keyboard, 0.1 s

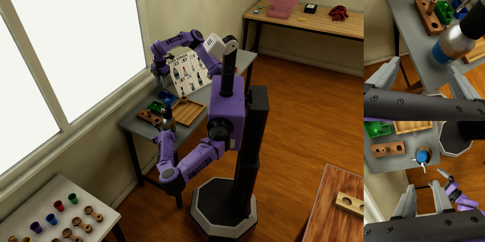R -152 823 1197, -2 100 -1, 85 1 -52, 34. L -174 1113 1084, -22 64 74, 90 -16 40, 94. Base. Camera 1253, -3 68 73, 100 5 0

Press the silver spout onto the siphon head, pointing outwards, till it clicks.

L> a7 r6 s7 k4 q6
